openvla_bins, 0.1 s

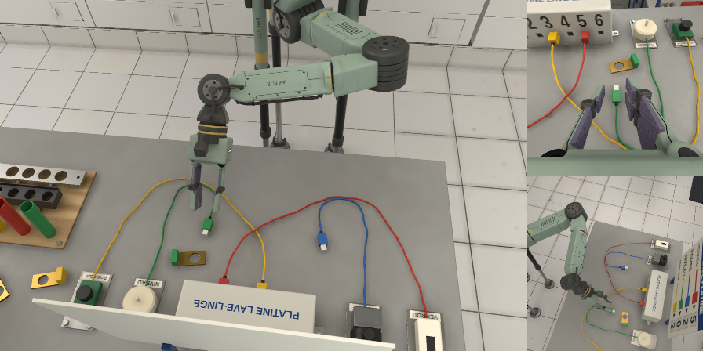R -127 59 1010, -10 98 18, -98 -13 16, 34. Camera 928, -5 -58 -81

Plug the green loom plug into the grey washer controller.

128 130 132 128 128 128 72
